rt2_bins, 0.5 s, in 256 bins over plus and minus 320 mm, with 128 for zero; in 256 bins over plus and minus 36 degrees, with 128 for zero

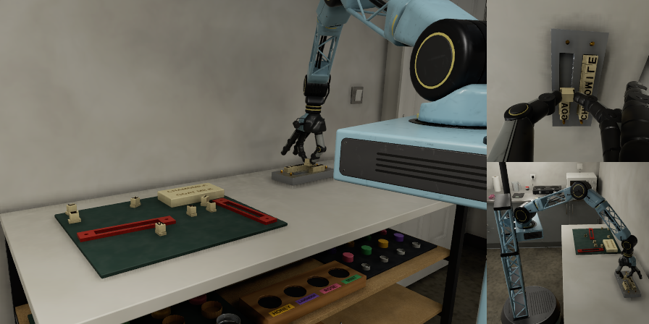R 685 -537 90, 5 -1 -100, 98 -18 5, 18, tips 0 -22 175, 30 110 169, 0 19 178, -30 101 173. Base. Camera -106 765 395, 64 -74 -21, -75 -66 2

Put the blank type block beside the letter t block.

0 128 127 121 128 128 128 251 128 128 128 128 128 128 128 128 128 128 128 128 128 128 128
